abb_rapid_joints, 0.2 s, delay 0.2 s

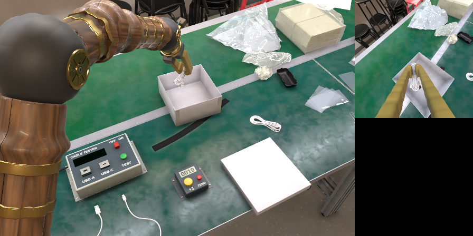R joints -48 39 87 -3 22 4, 779 823 151, 37 38 -84, 71 -70 0, 9. Camera 363 -54 994, 26 60 -76, 90 -43 -3
MoveAbsJ [-47.6,38.6,87.2,-2.7,21.9,4.5], vmax, fine, tool0;
g_MoveTo 9.3;

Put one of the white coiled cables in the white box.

MoveAbsJ [-47.5,40.4,88.3,-3.2,19.6,4.8], vmax, fine, tool0;
g_MoveTo 6.8;
